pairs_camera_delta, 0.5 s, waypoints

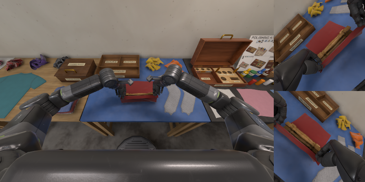R 125 22 617, -3 81 58, -17 -58 80, 0, tips 14 45 123, 22 50 126, 4 52 126, -13 47 122, -28 49 109. L -95 38 623, 3 81 58, -19 57 -80, 0, tips 17 -45 125, 21 -59 126, 3 -50 126, -13 -48 122, -27 -50 109. Base. Head 0 54. Camera 624, 0 -58 -82

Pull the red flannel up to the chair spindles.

R: position x=+0 y=-29 z=+24 rotation rx=-9.0 ry=-0.4 rz=+0.8 thumb thumb_x=+4 thumb_y=+18 thumb_z=-8 index index_x=-2 index_y=-12 index_z=-5 middle middle_x=+1 middle_y=-6 middle_z=-3 ring ring_x=+0 ring_y=+0 ring_z=+0 little little_x=+0 little_y=+1 little_z=+0 | L: position x=+0 y=-25 z=+20 rotation rx=-9.2 ry=+0.3 rz=-0.5 thumb thumb_x=+1 thumb_y=-21 thumb_z=-9 index index_x=-1 index_y=+11 index_z=-4 middle middle_x=+1 middle_y=+7 middle_z=-4 ring ring_x=+0 ring_y=-1 ring_z=+0 little little_x=+0 little_y=-1 little_z=+0 | base forward=+0 left=+0 turn_left=+0.0
